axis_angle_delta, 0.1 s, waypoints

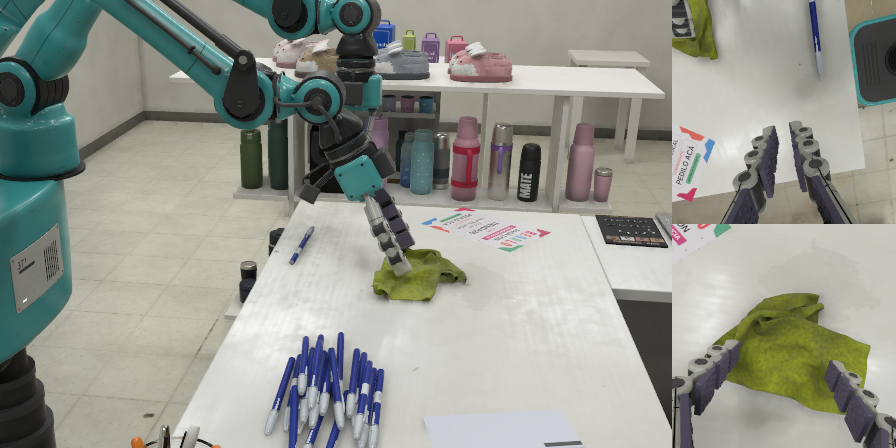R 756 -147 950, 48 0 -88, 0 -100 0, 90. L 659 45 1008, 0 -11 -99, -100 0 0, 15. Camera 801 -1243 1402, -12 93 -35, 99 13 1

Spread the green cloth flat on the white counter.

right position: 0.0 0.0 0.4; rotation: 0.06 0.20 -0.98 1.8
left position: -0.1 0.0 0.1; gripper: 1.5
